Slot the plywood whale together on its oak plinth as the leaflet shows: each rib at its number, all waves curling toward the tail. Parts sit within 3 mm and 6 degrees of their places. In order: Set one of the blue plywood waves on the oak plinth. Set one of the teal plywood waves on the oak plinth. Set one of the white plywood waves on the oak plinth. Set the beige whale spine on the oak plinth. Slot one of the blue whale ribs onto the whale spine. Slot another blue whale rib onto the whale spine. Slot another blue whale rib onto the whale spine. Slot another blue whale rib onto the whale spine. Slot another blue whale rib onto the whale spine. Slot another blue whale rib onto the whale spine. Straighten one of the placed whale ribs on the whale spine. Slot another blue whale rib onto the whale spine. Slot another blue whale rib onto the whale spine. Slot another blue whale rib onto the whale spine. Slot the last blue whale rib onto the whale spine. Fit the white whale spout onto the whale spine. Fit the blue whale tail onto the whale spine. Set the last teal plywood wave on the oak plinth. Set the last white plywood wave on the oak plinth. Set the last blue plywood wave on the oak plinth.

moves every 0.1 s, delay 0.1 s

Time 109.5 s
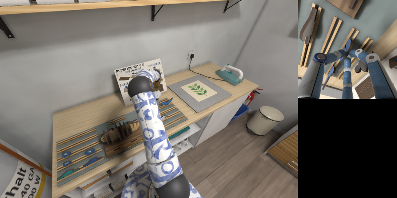C543 R510659412500600499449501586010t500486646i511507647m488507647e495564339

Rt500499500i500499500m505497500
Rm505497499
Ri501500499m506496499
Rt500514494i484490490m514491490
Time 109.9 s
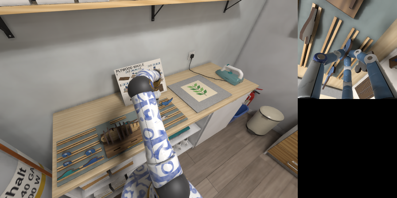C543 R510659412500600499449501586007t500485647i509506647m493505647e495564339

Rt500526485i470483476m526484477
Rt500533476i463479463m533480463
Rt500531477i465479464m534480463
R500499500t500531478i466479465
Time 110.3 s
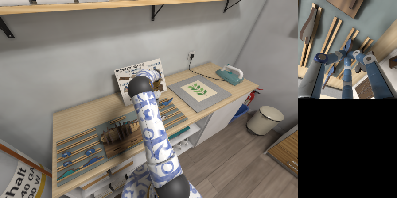C543 R510659412500600499449501586000t500488646i505504645m496504645e495564339

R500491500t500530479m533480464e497498497
R499483498500498500500
R493478490500490500500
R487476482500482500500
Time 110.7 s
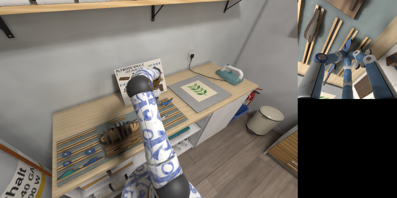C543 R510654411500600499447501585000t500488646i505504645m496504645e494563338

R483476476500477500500
R482477473499475500500
R482478473499474500500
R481479473499474500500
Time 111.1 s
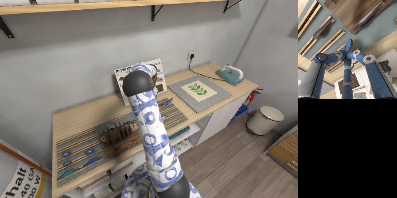C543 R502643399500600500419500558000t500488646i505504645m496504645e495550324

R481479472499474500500
R481480472499474500500
R480481472499474500500
R480482471499474500500
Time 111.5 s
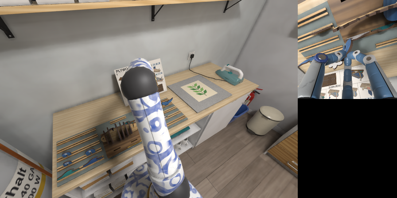C543 R494634387500600500403500523000t500488646i505504645m496504645e498541312

R480483471499474500500
R480484471499474500500
R479486470499474500500
R479490469499474500500
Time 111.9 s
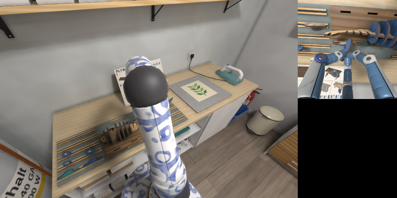C543 R486628374500600499401500484000t500488646i505504645m496504645e502535301

R478495468500474500500
R479501470500476500500
R485507478499483500500
R492511488499490500500
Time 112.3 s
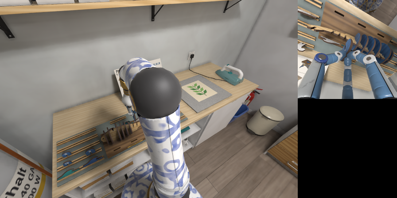C543 R478627363500600500411500454000t500488646i505504645m496504645e506532295

R497508496
hold
R500500500
hold
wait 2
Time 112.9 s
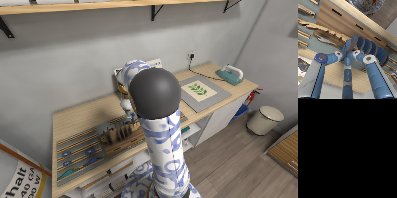C543 R477630361500600499414500449000t500488646i505504645m496504645e506532294

hold
R500504500499499500500
R499509499
R499515499
R500519499e491503505
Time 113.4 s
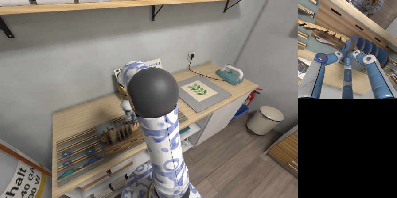C543 R476633361500600498414499448000t500488646i505504645m496504645e505532295

R501522500500500501500e489504506
R500523500e490505508
R501519500
R501514500
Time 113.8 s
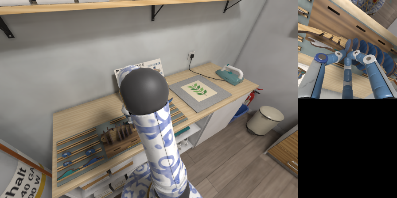C543 R477642361500600498414499448000t500488646i505504645m496504645e501534298

R500507500
hold
hold
Rt500524485i472483476m527483475
Rt500508496i489494493m510494493
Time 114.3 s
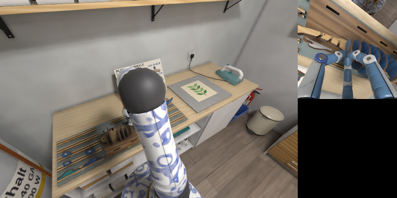C543 R477645361499600498414499448000t500488646i505504645m496504645e499535299

Rt500499500i501500500m499500500
Rt500499500i501500500m499501500
Rt500499500i501501500m499501500
Rt500499499i501501499m498501500
Rt500496499i505503499m494503500
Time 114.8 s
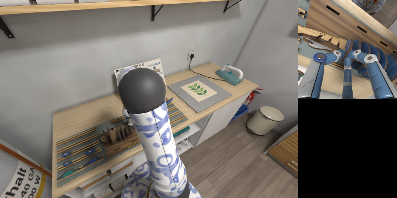C543 R477645361499600498414499448005t500485647i508505646m494505646e499535299

Rt500495499i506503500m490505500
Rt500496500m489506501
Rt500500501i504501502m490505502
Rt500502501m494503502
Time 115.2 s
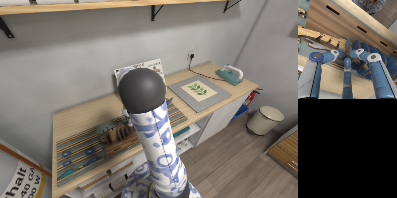C543 R477645361499600498414499448017t500480646i513508645m487508645e499535299

Rm500500501
Rm503499500
hold
hold
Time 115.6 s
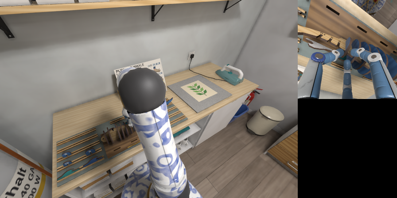C543 R477645361499600498414499448021t500482647i515508647m483510647e499535299

R498493498500502500500t500497500i503502500m498501500
R494485496500506500500
R485479491500514500500t500497500
R476477486500521500500
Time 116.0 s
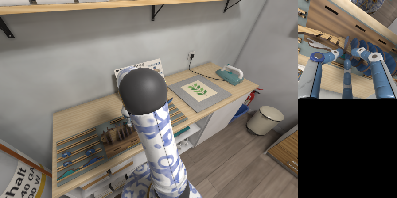C543 R475640360499600499411499454024t500480647i517510647m482510647e501534296

R469480482500524500500
R466486480499524500500
R464493479499525500500
R464498479499525500500
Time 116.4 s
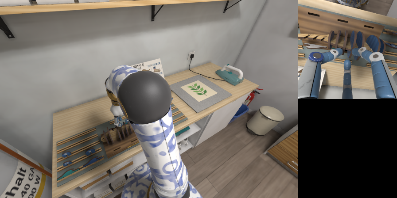C543 R462633352500600499401499488026t500479647i518510647m482510647e500533291

R464502479500525500500
R464506479500526500500
R464510479500525500500
R464513479500525500500
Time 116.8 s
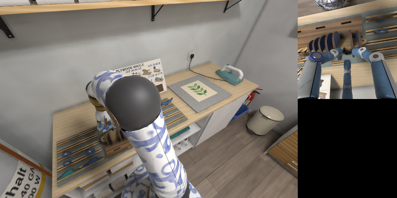C543 R448634344500600499402501520026t500479647i518510647m482510647e495534289

R466516480500525501500
R468519481500525501500e474510494
R469522481499525501500
R470524483500525500500
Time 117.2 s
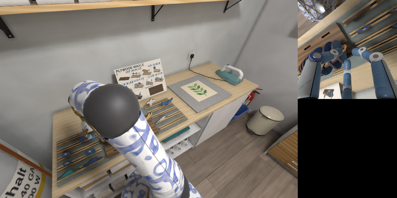C543 R432642334501600500419501559026t500479647i518510647m482510647e482539287

R473526485500525500500
R475527486500523501500
R483524490500516501500
R491518495500509501500
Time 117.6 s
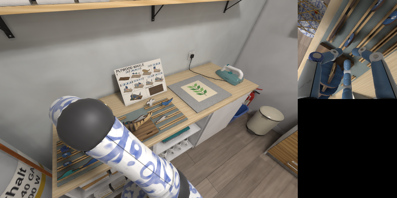C543 R421654327501600499444501583026t500479647i518510647m482510647e471545284

R497509498500505501500
hold
hold
hold
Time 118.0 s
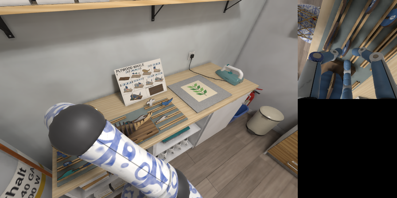C543 R419657326501600499450501586026t500479647i518510647m482510647e470547284

hold
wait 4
R501504501t500505500i495497500m504498500
R502509501
R501511501t500505500i495497500m504498500
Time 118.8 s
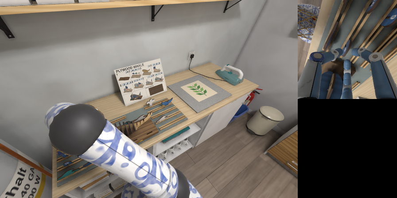C543 R420659326501600499449501586019t500482647i515509647m484509647e469547285

R500510500t500505500i495497500m505497500
R501506500t500505500i495497500
R501502500t500505500i495497500m505497500
Rt500500499i498499499m505497500
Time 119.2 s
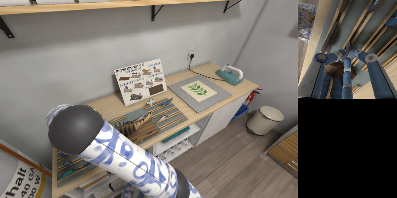C543 R420662327501600499449501586010t500487647i510506647m488507647e468548285

Rt500499499m505497499
Rm506496499
R500500500t500501499i499499499m501499499
Rt500514493i484490490m514491490
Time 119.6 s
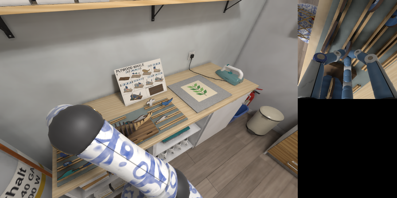C543 R420662326500600499449501586006t500485647i509506646m493505647e468548285

Rt500526485i471483476m527483476
Rt500532478i466479466m534479465
Rt500530479i467480466m534479464
hold
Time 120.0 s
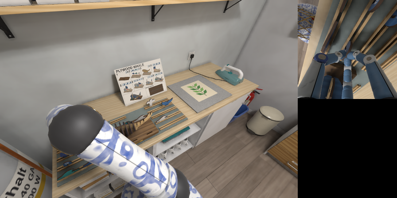C543 R420662326500600499449501586000t500489645i505504645m495504645e468548285

hold
R500491500
R501480500500498500500
R506468502500491500500
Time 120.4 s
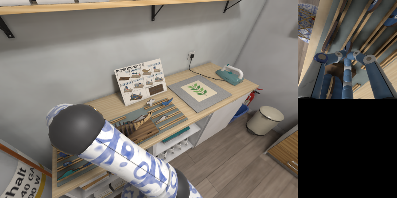C543 R420658326500600499448501586000t500489645i505504645m495504645e470546285

R511461506500484500500
R518456510500478500500
R523454513500474499500
R528456517500473499500t500524482m534482466
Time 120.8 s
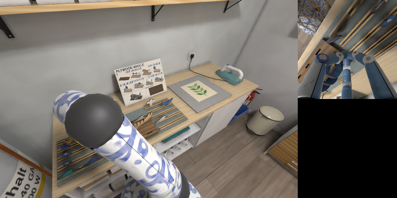C543 R427640330500600500425500566000t500493643i504502644m495501645e483538286

R531459519500473499500t500496503i502502503m500502502
R536465522500473499500t500498503i500501503m502501502
R540472524500473499500i499500502
R544481526500473499500t500503501i497499500
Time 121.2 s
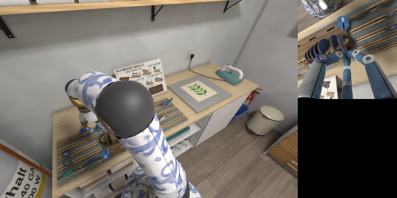C543 R441625340500600500405500532001t500490647i507503647m493503648e496533287

R546487527500473499500t500505500
R536494521500479499500t500506500
R518499510t500505497i493496496m508496496
R504501503500498499500i492495496
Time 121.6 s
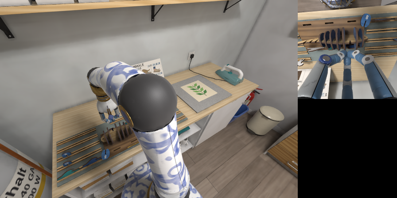C543 R455621348500600499400500504000t500492648i506504648m493504648e503531288

Rt500504497i493495496
hold
hold
R497504496503503503500t500502499i496498497m504498497
R493509490507506506500t500495499i505503498m496503498
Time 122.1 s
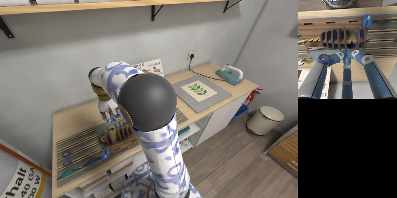C543 R455621348500600499400500504000t500492647i506503648m494503648e503532288

R488514483511510508500t500489500i511507499m489507499
R484518478515513511500t500489500i511507500
R483519475517515513500
R483518473517515513500
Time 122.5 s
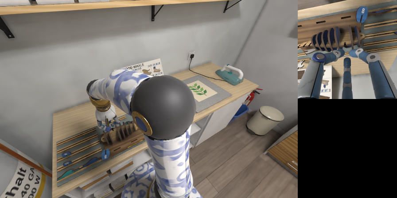C543 R451627343490598515402488516017t500482647i514508646m486508647e510529283

R484517474515514512500m498501500
R485516475514512512500
R487515475513512511500
R488515475513512510500
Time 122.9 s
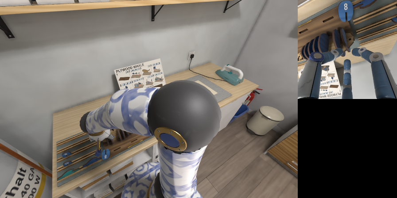C543 R443636331478588543412463531025t500479647i518510647m482510647e514529278

R489516475513512511500
R489517474514513512500
R490520472516515513500
R492523471517515514500
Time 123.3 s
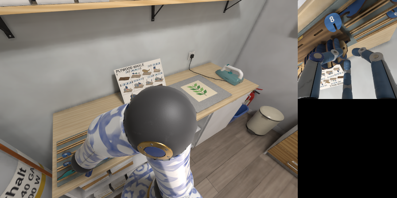C543 R439641322475575561424446536025t500479647i518510647m482510647e504530277

R495525472517515514500
R502527475517515514500
R507529478516515513500
R513530483517515513500
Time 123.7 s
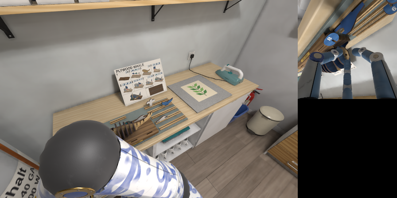C543 R438651311478552582445424534025t500479647i518510647m482510647e477541267

R518529489517514513500
R514525497512510509500
R507519504506506505500
R503511506
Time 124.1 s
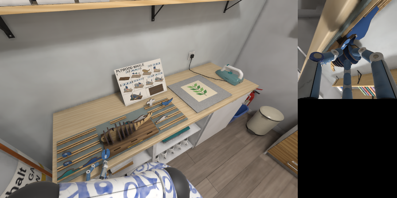C543 R444662307487529595465409523025t500479647i518510647m482510647e457562253

hold
hold
hold
hold
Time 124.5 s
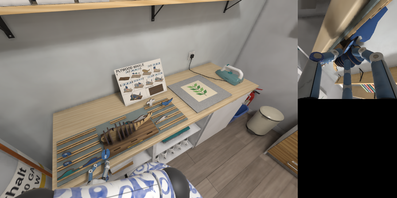C543 R445665308489528595467408523025t500479647i518510647m482510647e455566252

hold
hold
R499502507500501500500
R499504513501501499500
R499504515
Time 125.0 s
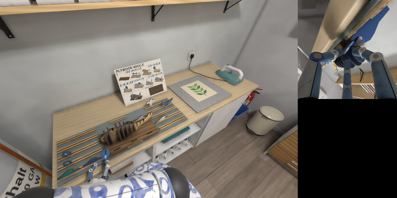C543 R444666311490527596467408523025t500479647i518510647m482510647e454567253

R499503513500500500500
R499503513
R499503512
R500502507
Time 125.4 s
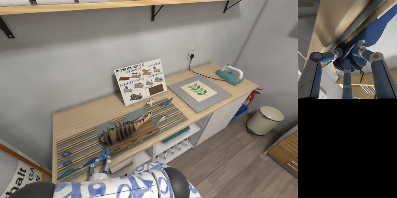C543 R444667316491527596467408523025t500479647i518510647m482510647e452568255

hold
R500500500
Rt500503500i497498500m503499500
Rt500505500i495497500m505497500
Rt500505500
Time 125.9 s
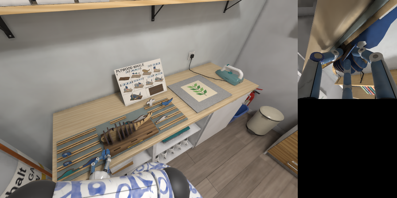C543 R444668317490527596467408523020t500482647i516509647m484509647e452569256

Rt500505500i495497500m505497500
Rt500505500i495497500m505497500
Rt500501500i495497500m505497500
Ri500499499m506496499
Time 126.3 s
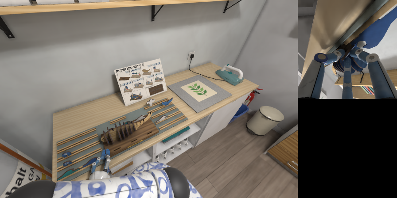C543 R444667317490527596467408523012t500485648i512508648m488507648e452569256

Rt500500499m506496499
Rm506495499
Rt500509496i490493495m509493494
Rt500521489i475485483m523484480
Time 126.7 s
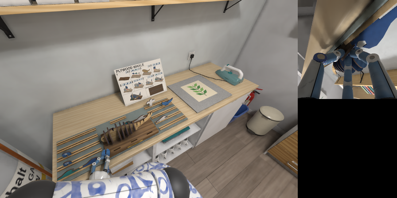C543 R444667317490527596467408523008t500485647i510507646m493507648e452569256

Rt500531480i465479469m533478465
Rt500532477i467477467m534477463
Ri468477466
Rt500530478
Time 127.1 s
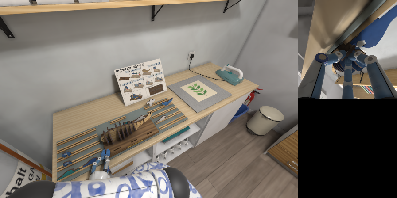C543 R444667317490526596467408522002t500489646i504508644m495506646e452569256

hold
hold
R500496500
R500490499
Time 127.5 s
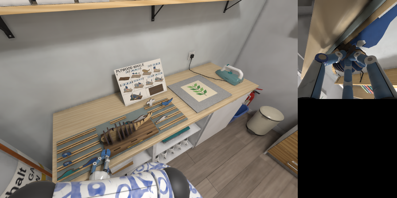C543 R444667317490526596467408522002t500489645i504508644m495505646e452569255

R501484496t500529479
R501481493t500528480i469477467
R500482492
R500485493
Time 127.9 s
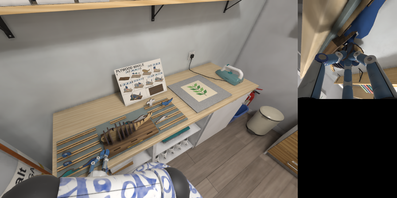C543 R444659315490527596467408523000t500490645i504507644m495505646e457561256

R500491496
hold
hold
hold
hold
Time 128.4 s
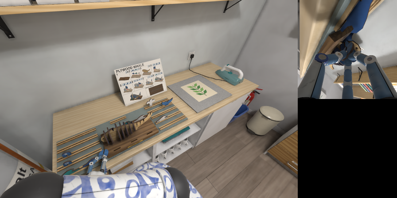C543 R444657314490527596467408523000t500490645i504507644m495505646e459559256

R494494501498496497500
R487486503496492493500
R482477507494487489500
R478470511492483486500
